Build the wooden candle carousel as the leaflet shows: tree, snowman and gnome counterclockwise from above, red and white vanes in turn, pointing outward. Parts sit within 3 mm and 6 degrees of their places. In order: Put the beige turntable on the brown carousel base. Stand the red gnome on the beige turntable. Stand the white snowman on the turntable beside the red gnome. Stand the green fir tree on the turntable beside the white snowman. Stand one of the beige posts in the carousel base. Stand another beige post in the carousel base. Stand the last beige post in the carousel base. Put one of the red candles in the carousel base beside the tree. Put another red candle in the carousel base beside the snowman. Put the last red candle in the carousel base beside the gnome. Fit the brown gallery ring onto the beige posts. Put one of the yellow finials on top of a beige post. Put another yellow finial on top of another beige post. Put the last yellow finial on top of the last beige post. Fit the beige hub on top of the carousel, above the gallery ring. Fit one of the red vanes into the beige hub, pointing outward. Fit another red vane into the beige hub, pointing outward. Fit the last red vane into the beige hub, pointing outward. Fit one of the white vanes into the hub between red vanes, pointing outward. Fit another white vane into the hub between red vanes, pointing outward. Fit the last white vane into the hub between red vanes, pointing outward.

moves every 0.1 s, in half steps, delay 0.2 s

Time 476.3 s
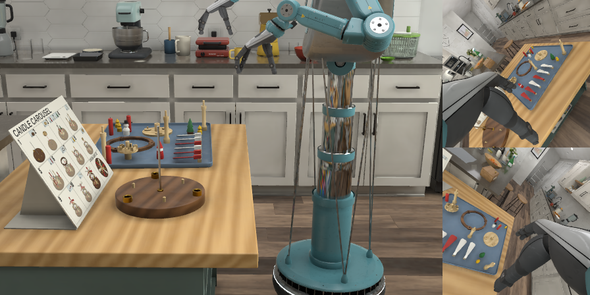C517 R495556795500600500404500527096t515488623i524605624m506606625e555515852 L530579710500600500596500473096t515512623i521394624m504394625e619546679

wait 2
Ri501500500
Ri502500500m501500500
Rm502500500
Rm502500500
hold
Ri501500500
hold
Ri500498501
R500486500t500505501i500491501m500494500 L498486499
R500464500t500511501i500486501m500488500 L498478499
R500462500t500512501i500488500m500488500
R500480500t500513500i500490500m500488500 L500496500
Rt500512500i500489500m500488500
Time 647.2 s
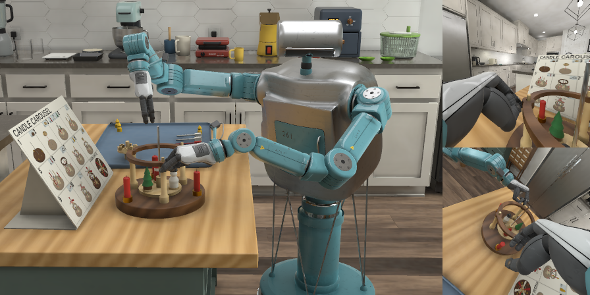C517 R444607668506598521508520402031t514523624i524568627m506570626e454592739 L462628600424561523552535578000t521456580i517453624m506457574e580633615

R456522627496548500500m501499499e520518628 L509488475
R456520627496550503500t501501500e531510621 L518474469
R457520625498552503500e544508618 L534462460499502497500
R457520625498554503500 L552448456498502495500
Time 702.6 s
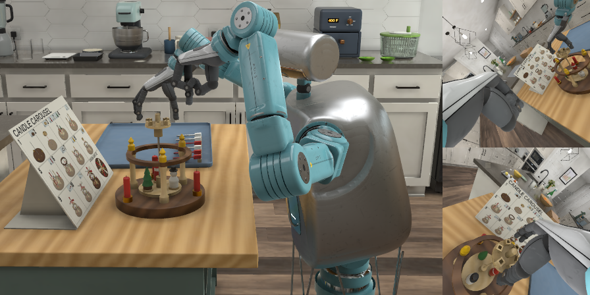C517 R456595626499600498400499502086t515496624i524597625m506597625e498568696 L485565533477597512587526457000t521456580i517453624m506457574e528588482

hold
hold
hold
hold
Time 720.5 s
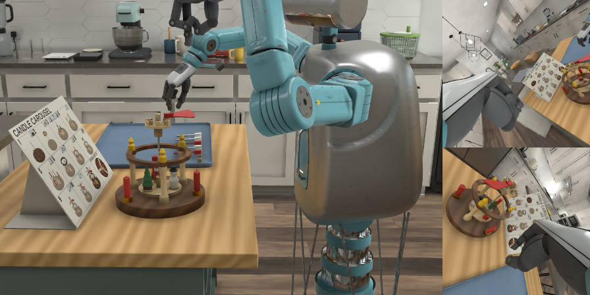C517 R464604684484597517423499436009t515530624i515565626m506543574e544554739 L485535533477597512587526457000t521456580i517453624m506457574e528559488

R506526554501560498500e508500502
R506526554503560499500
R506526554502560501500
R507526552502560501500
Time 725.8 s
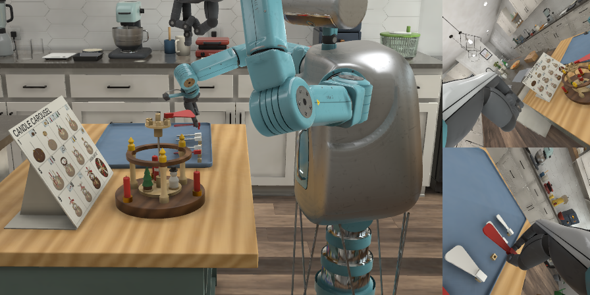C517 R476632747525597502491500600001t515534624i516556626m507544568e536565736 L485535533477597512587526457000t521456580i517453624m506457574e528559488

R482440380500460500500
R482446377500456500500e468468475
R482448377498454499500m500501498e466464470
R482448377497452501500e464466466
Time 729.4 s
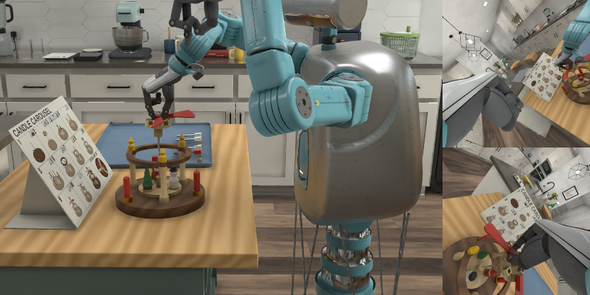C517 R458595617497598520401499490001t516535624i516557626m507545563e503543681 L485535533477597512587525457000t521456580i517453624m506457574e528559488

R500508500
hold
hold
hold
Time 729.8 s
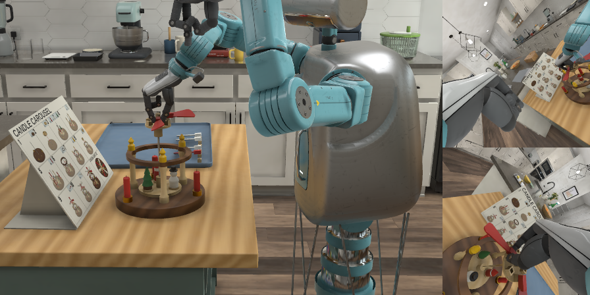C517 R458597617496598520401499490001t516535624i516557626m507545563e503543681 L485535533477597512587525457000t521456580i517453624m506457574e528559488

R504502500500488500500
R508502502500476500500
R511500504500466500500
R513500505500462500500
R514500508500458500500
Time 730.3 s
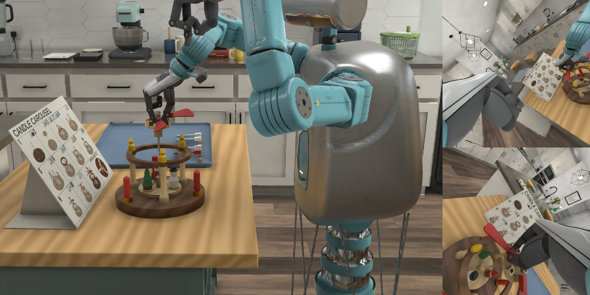C517 R459597617494598520402498478001t516535624i516557626m507545563e503544686 L485535533477597512587526457000t521456580i517453624m506457574e528559488

R514500508501454498500e512508548
R514500508501452498500e515506547
R513502510500452500500
R512502511498452499500
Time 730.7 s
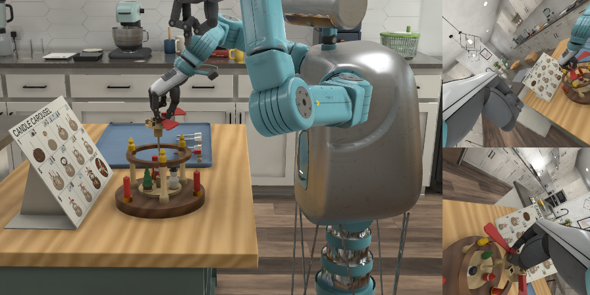C517 R461597618489598518412499452001t516535624i516557626m507545563e505546693 L485535533478597512587525457000t521456580i517453624m506457574e528559488

R511500513498454499500
R509500512500456500500t500509497i502488496
R508500511501460498500
R506500510501464498500
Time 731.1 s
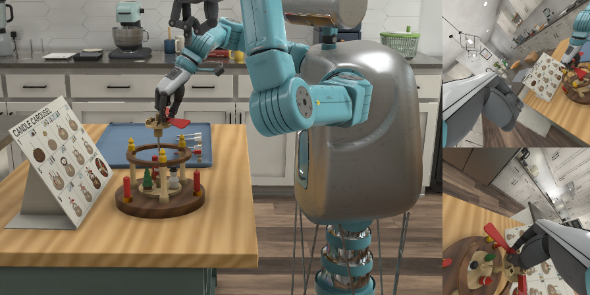C517 R464597620483598512438498422001t516535624i516557626m507545563e508550705 L485535533477597512587526457000t521456580i517453624m506457574e528559488

R504500509500470500500
R502500505
R501502503500494500500
hold
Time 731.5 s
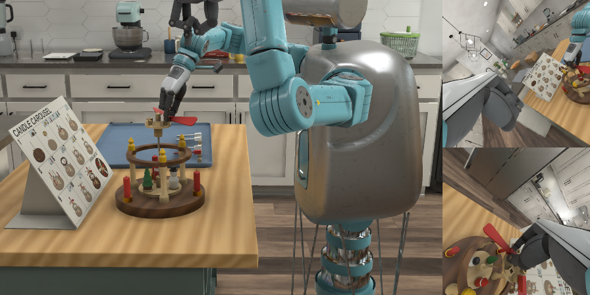C517 R465596622481598508458499409001t515535624i516557626m507545562e509553708 L485535533477597512587526457000t521456580i517453624m506457574e528559488

hold
Rt501508498i502492497
Rt500503499i500497499
Rt500499500i500501500
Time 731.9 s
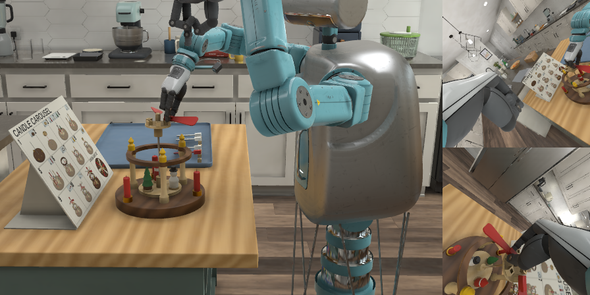C517 R465597622481598507460499409001t515535624i516557626m507545562e509553708 L485535533477597512587526457000t521456580i517453624m506457574e528559488

Rt500499500
Rt500498500i500502500
Rt500498500i499502500
Rt500495500i499507500m500500502
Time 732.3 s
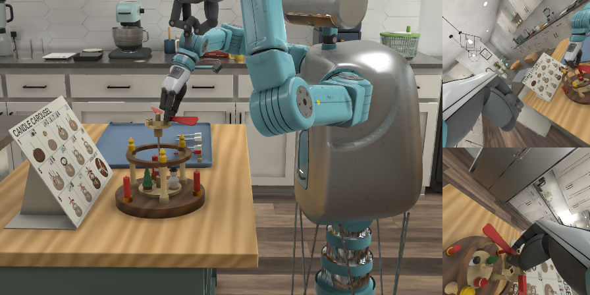C517 R465597622481598507459499409004t515533624i516558626m507545562e509553708 L485535533477597512587526457000t521456580i517453624m506457574e528559488

hold
Rt500498500m500499507
Rt500501500i500501499m500499504
R500496500m499499507
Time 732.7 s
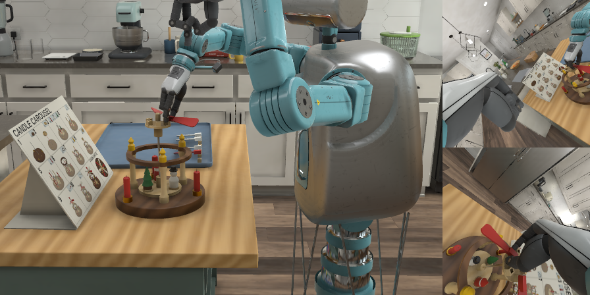C517 R465597622481598507459499409011t515528624i515564626m507545564e509553708 L485535533477597512587525457000t521456580i517453624m506457574e528559488

R500476500t500501500m499500505
R500450500m500500505
R499424502e508462491
R499414511500504500500e514454496
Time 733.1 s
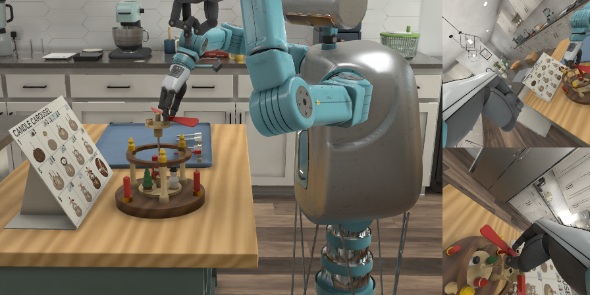C517 R465593622481598507459499409010t515530624i515565625m506543572e510551708 L485535533477597512587525457000t521456580i517453624m506457574e528559488

R496438548499524497500
R494478588498546495500
R493508602497556496500
R495524596497558496500
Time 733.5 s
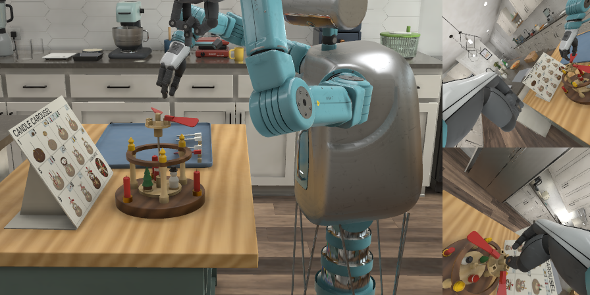C517 R465580627482598509453499412010t515530624i515565625m507543574e513545709 L485535532477597512587526457000t521456580i517453624m506457574e528559488

R496532585497558496500
R495536578497558496500e530504533
R495536575499558497500
R497532571498558499500
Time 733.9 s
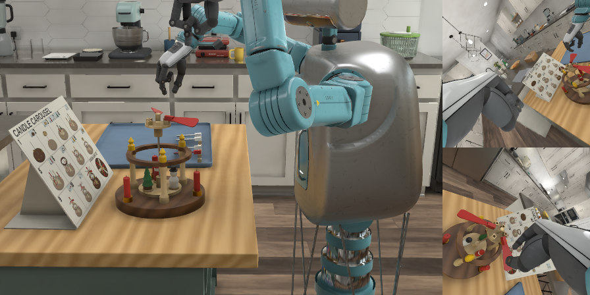C517 R463585649490599512418499443010t515530624i515565625m507543574e522547722 L485535533477597512587526457000t521456580i517453624m506457574e528559488

R498534570497558498500
R500534569497558498500
R500532569497558498500
R504530566497558501500e514504512
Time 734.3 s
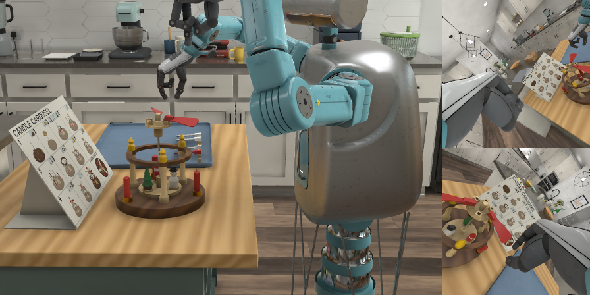C517 R463592665498599512401500483010t515530624i515565625m507543574e526549726 L485535533477597512587526457000t521456580i517453624m506457574e528559488

R506532567497558501500
R507532566497558501500
R509532567497558501500
R511532566496558503500
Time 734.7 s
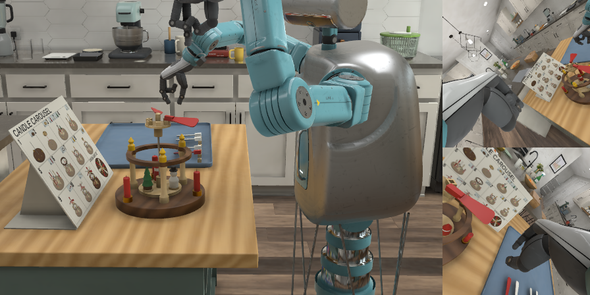C517 R464599679502600509403500526010t515530624i515565625m507543574e529552729 L485535533477597512587526457000t521456580i517453624m506457574e528559488

R516532566496558503500
R519532568497558501500
R521534569499558502500e513512514
R525536569498558503500e517510514
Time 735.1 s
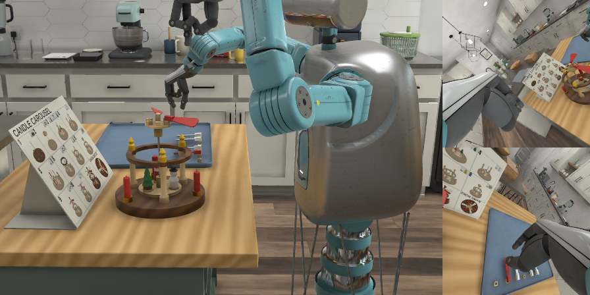C517 R466605692504600505420500560010t515530624i515565625m507543574e531555731 L485535533477597512587526457000t521456580i517453624m506457574e528559488

R530538569498558503500
R535542572498558503500
R536550575500556504500
R535562572501554503500
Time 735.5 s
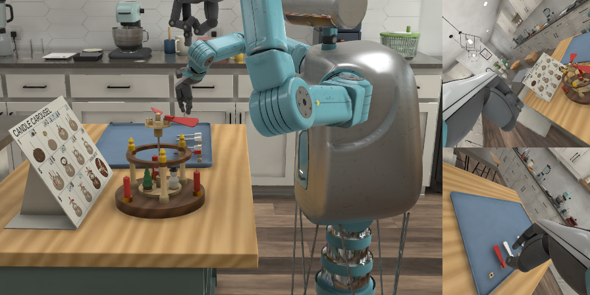C517 R471612706503600501453500588010t515530624i515565625m507543574e534558734 L485535533477597512587526457000t521456580i517453624m506457574e528559488

R527574554501544503500
R517580535501532503500
R507574516
R503566504500504500500e490514497
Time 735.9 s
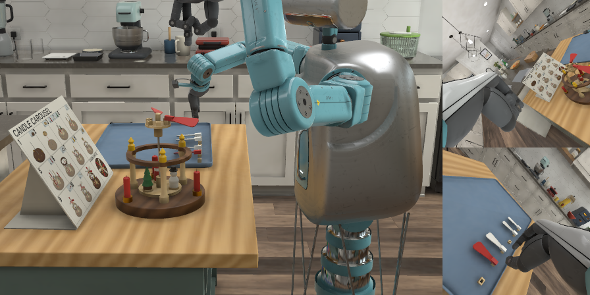C517 R478628722501600500492500600010t515530624i515565625m507543574e538566737 L485535533477597512587526457000t521456580i517453624m506457574e528559488

R500550500
R500534500
R500518500
hold
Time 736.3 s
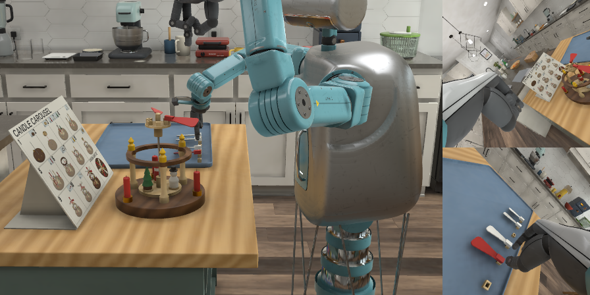C517 R479640723501600500496500600010t515530624i515565625m507543574e536569737 L484535533477597512587525457000t521456580i517453624m506457574e528559488

R500500500
hold
R500502500t500497500i500502500
R498516499
R498532499
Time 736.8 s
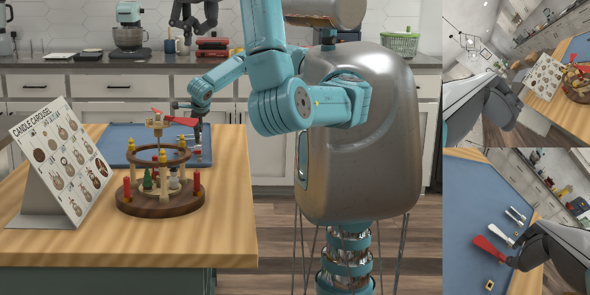C517 R479642723501600500496500600010t515530624i515565625m507543574e536569737 L485535533477597512587526457000t521456580i517453624m506457574e528559488

R498540499
R500540500
R500534500
R500524500
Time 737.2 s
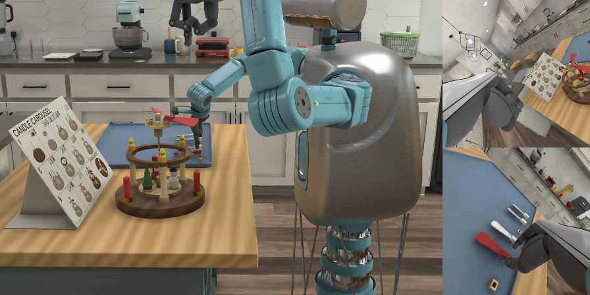C517 R479647723501600500496500600013t515527624i515567625m507543574e534571736 L485535533477597512587525457000t521456580i517453624m506457574e528559488

R500512500
hold
hold
Rt501503500i500499500
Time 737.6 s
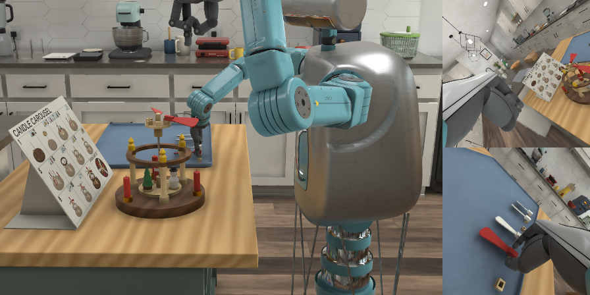C517 R479653723500600500496500600013t515527624i515567625m507543574e533573735 L485535533477597512587526457000t521456580i517453624m506457574e528559488

Rt501505500i500496500
Rt500505500
Rt500504500i500496500
Rt500503500i500496500
Rt500503500i500496500
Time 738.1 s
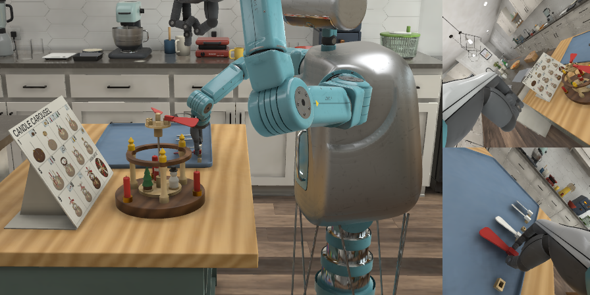C517 R479653723501600500496500600007t515531624i516563625m507543574e533573735 L485535533477597512587526457000t521456580i517453624m506457574e528559488

Rt500504500i500496500
Rt500504500i501496500
Rt499500500i500499500
Rt500503499i501496499
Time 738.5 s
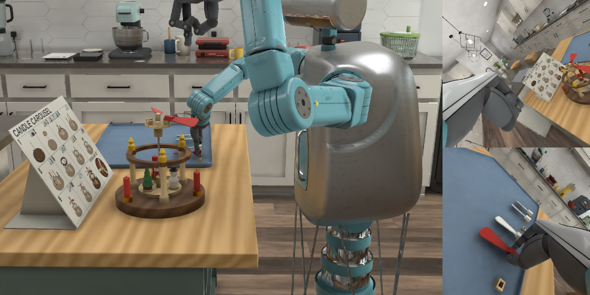C517 R479653723500600500496500600002t515535624i516559626m507543574e533573735 L485535533477597512587525457000t521456580i517453624m506457574e528559488

Rt501507497i501492497m500500497
Rt501510496i501490496
R500496500t501509497m500500497
R500476500t501509497m500500497
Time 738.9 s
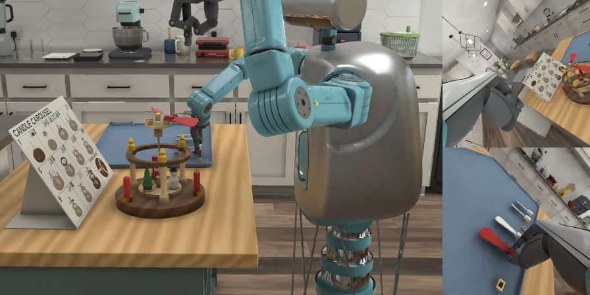C517 R479653723501600500496500600000t515536624i516558625m507544572e533573735 L485535533477597512587525457000t521456580i517453624m506457574e528559488

R500450500m500500497e510476506
R498422499m500500497
R500400500m500500497
R500384500500500500500
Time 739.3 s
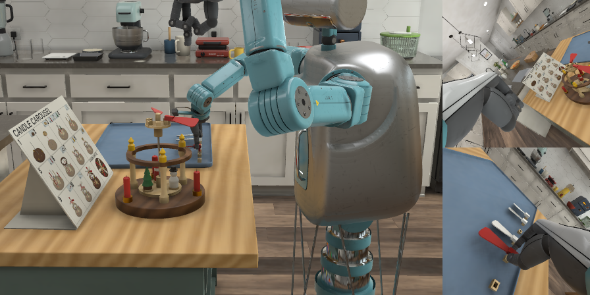C517 R479645723500600500496500600000t515536624i516558625m507544569e535571736 L485535533477597512587526457000t521456580i517453624m506457574e528559488

R499374497m500500497
R496370491500496500500e507456499
R490372481500490500500m500500497
R474388456499486502500e478448478
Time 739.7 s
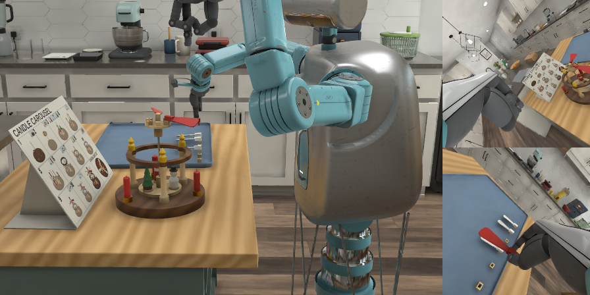C517 R478617722500600500495500600000t515536624i516558625m507544565e540562738 L485535533477597512587525457000t521456580i517453624m506457574e528559488

R459410429499484502500e457434462
R450436405502480501500t501509498m500501499e444420444
R450458389501480503500e436428430
R455470381499480502500e441438426
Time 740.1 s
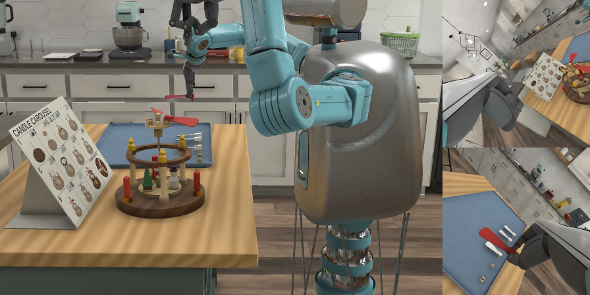C517 R471597708498600500483500598000t515536624i516558625m507544563e532548730 L484535533477597512587525457000t521456580i517453624m506457574e528559488

R460474379498478503500e447446422
R464474377498476503500
R469474375498476503500
R472472374498478503500
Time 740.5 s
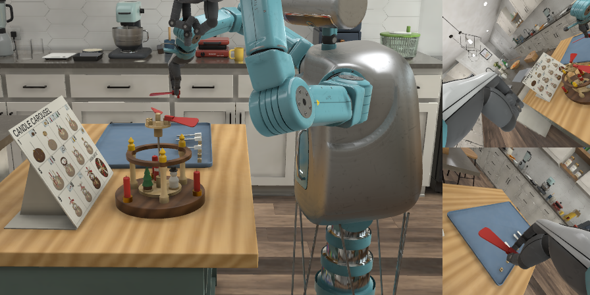C517 R462590682497600499467500594001t515536624i516558625m507545563e520536713 L485535533477597512587525457000t521456580i517453624m506457574e528559488

R475472373498478503500e460478411
R475474373496478503500e467480411
R475474373496478503500e471486408
R474476375498480503500e474494403
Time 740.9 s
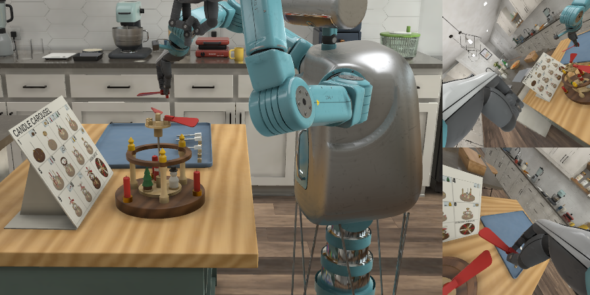C517 R457585655495600497452500588001t515536624i516558625m507545563e512532695 L485535533477597512587525457000t521456580i517453624m506457574e528559488

R474482378498482503500e479498399
R478492387499486502500
R480502404499488502500
R487526438
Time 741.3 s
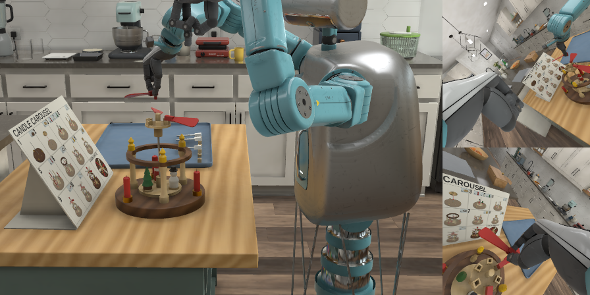C517 R452581629495600496441500581001t515536624i516558625m507545563e507532673 L485535533477597512587525457000t521456580i517453624m506457574e528559488

R492548473
R497548494
R500536500
R502518501497498501500
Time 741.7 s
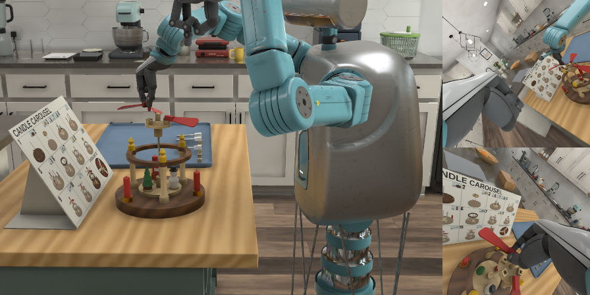C517 R450587620494600495439500579001t515536624i516558625m507545563e505536666 L485535533477597512587525457000t521456580i517453624m506457574e528559488

R500506500
hold
hold
R500500500
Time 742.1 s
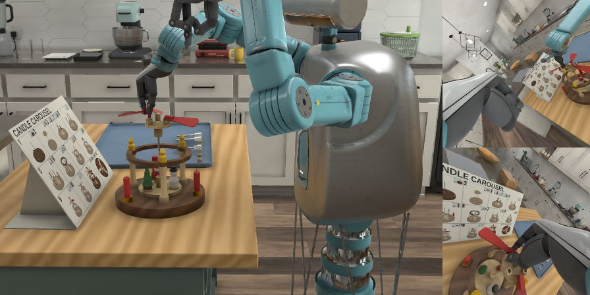C517 R450591620494600494438501579001t515536624i516558625m507545563e504538667 L485535533477597512587526457000t521456580i517453624m506457574e528559488

R498502503499502497500
R495506504498504495500
R496508503498504495500
R499510502
R500512500
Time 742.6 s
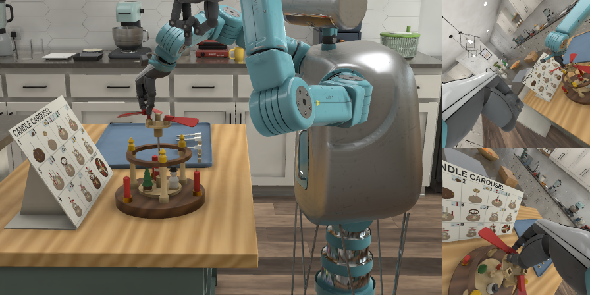C517 R449592621497600493440503580001t515536624i516558625m507545563e504539667 L485535533477597512587525457000t521456580i517453624m506457574e528559488

R500512500
R500510500e501498498
R500510500
R500510500
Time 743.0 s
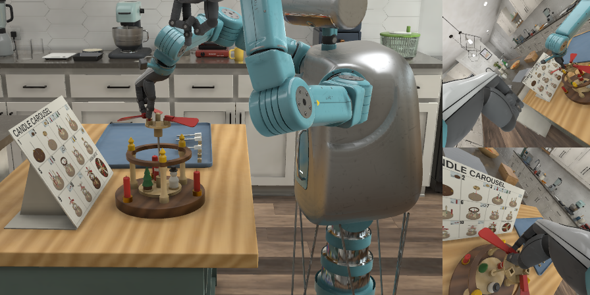C517 R450594621497600493440504580001t515536624i516558625m507545563e503540667 L485535533477597512587526457000t521456580i517453624m506457574e528559488

R500510500
R500506500
hold
hold
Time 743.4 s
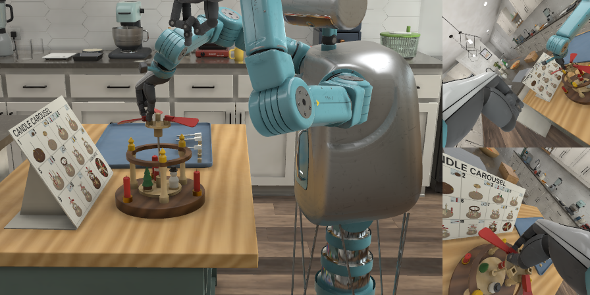C517 R450596621497600493440503580001t515536624i516558625m507545563e503540666 L485535533477597512587525457000t521456580i517453624m506457574e528559488

hold
Rt501507498i501493498
Rt500502499i500498499
Rt500499500i500501500
Rt500499500i500501500
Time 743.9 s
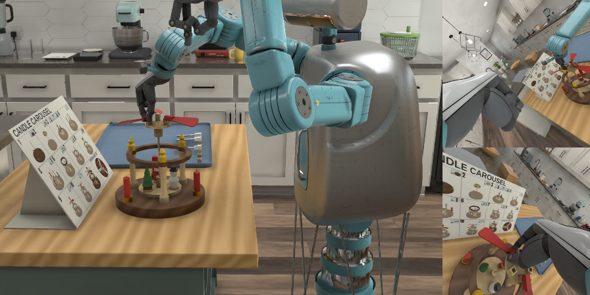C517 R450596621497600493440503580001t515536624i516558625m507545563e503540666 L485535533477597512587526457000t521456580i517453624m506457574e528559488

Rt500498500i500502500
Rt500498500i500502500
Rt500497500i500503500
Rt500497500m500500502
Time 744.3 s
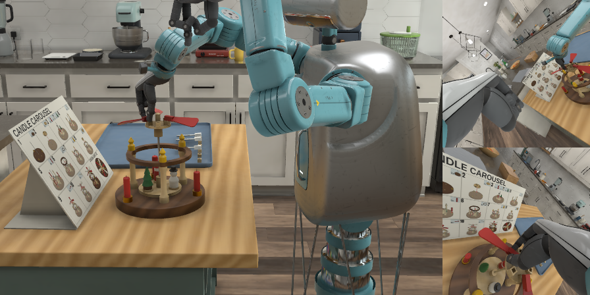C517 R450596621497600493440503580005t515533624i516561625m507545563e503540666 L485535533477597512587525457000t521456580i517453624m506457574e528559488

Rt500497500m500499507
Ri499501500m500499505
R500496500m500498505
R500476500m499498504
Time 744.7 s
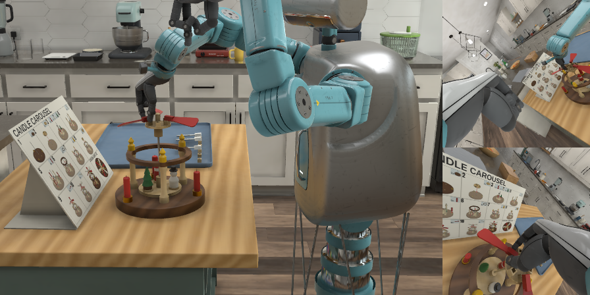C517 R450596621497600493440503580009t515530624i516563625m507544568e503540666 L485535533477597512587525457000t521456580i517453624m506457574e528559488

R499450502
R502422505m500500502
R504408518m500501502
R512438560502504497500e519462543
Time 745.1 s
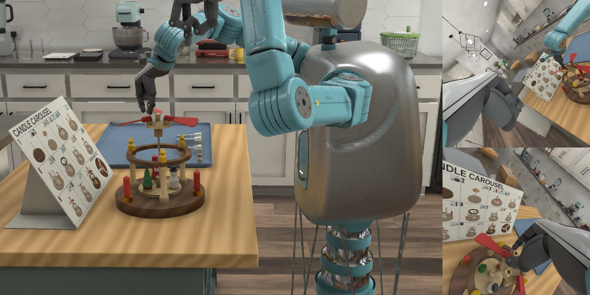C517 R450586621497600493440504580008t515530624i515564625m506542572e505536666 L485535533477597512587525457000t521456580i517453624m506457574e528559488

R520480603505510496500
R524514626505512496500m500501501e520486603
R524534628504512493500m500501501e526488597
R525544624504514493500m500501501e527498591
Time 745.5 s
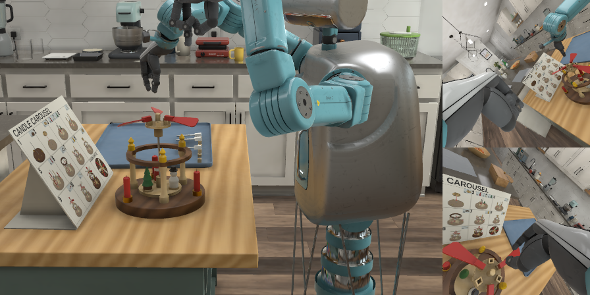C517 R452579636498600495444503583009t515530624i515564625m506543573e508531676 L485535533477597512587526457000t521456580i517453624m506457574e528559488

R525546624506516494500e525512587
R525548624507516492500e524524584
R523548623505516491500e528526580
R523548623505518491500e531526572
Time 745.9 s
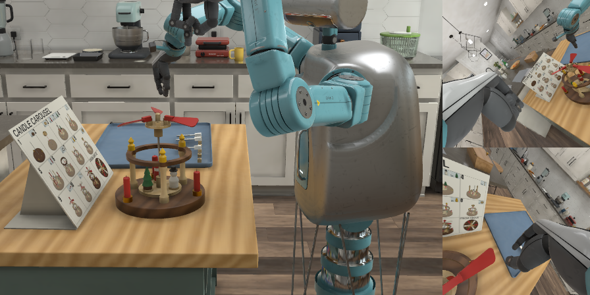C517 R458589667503600499454502589009t515530624i515564625m506544574e514533701 L485535533477597512587526457000t521456580i517453624m506457574e528559488

R523548623506518490500e534528570
R523548623506518490500
R523548623505518491500
R523548623505518491500
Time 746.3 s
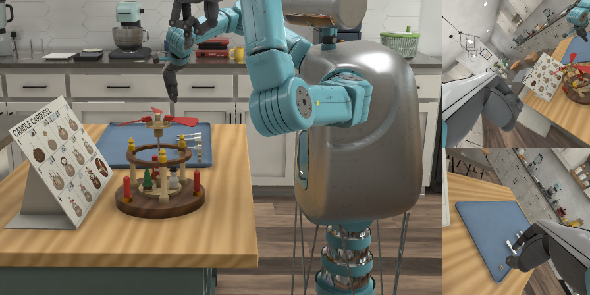C517 R463600693510600501466502594009t515530624i515564625m506544574e521539716 L485535533477597512587526457000t521456580i517453624m506457574e528559488

R523548623505516491500
R524550621505516491500
R524550621502516492500
R523550623502516492500
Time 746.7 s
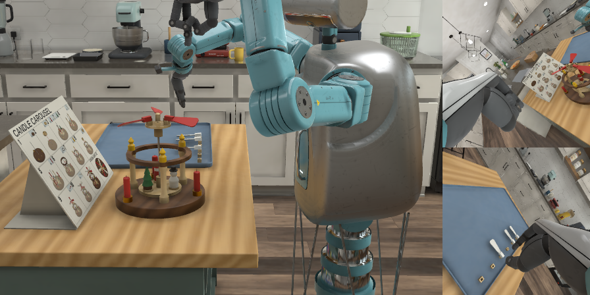C517 R468610720517599503478501598009t515530624i515564625m506544574e529548728 L485535533477597512587526457000t521456580i517453624m506457574e528559488

R523550623504514493500e526546531
R524552621504514493500e522544526
R522554616503512495500e520546518
R520554603502510497500e509538512
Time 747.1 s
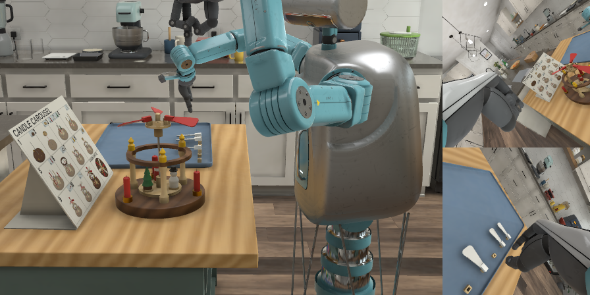C517 R473621746523597502490501599009t515530624i515564625m506544574e535557734 L485535533477597512587526457000t521456580i517453624m506457574e528559488

R517556585502508497500e500534504
R509560553e493534501
R502562524500502500500e492534498
R499550506
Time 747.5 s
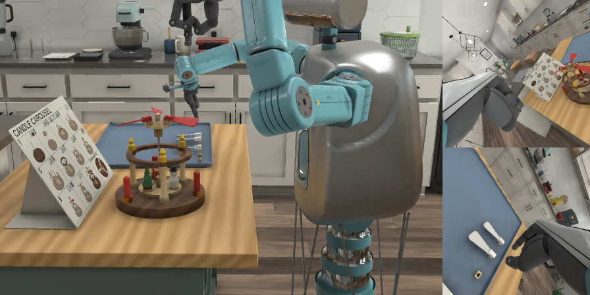C517 R477633764526596501496500600009t515530624i515564625m506544574e535565736 L485535533477597512587526457000t521456580i517453624m506457574e528559488

R497536501502500501500
R498520499
hold
hold
